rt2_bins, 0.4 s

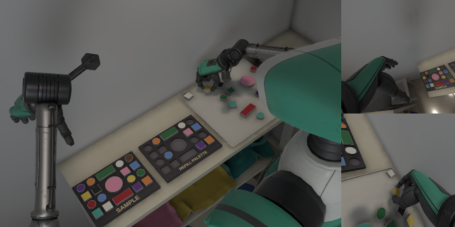R 567 -349 38, 1 -1 -100, 93 38 0, 12, tips 15 28 124, 15 65 125, 7 44 67, -10 40 59, -21 40 54. L 499 261 469, 0 0 -100, -100 0 0, 96, tips 15 12 123, 21 -106 124, 4 -106 125, -13 -107 122, -28 -104 102. Base. Camera -58 442 1096, 47 -44 -77, -74 -67 -7

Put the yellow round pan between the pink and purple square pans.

0 109 165 138 128 127 152 255 128 129 128 128 128 128 128 128 126 128 129 126 128 128 126 128 128 128 128 128 128 0 128 128 128 128 128 128 128 128 128 128 128 128 128 128 128 128 128 128
